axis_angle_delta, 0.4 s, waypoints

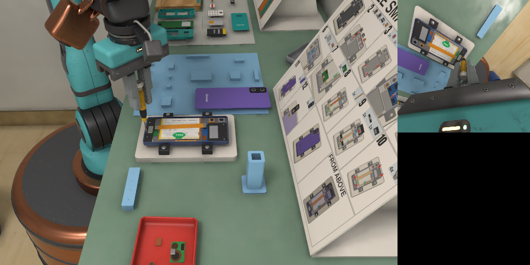R 375 -248 976, 0 0 -100, -41 -91 0, 15. Camera 679 -702 1364, -30 69 -66, 93 37 -3

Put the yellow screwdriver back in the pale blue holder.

position: 0.0 -0.1 0.4; rotation: 0.01 0.01 1.00 17.3; gripper: 0.0
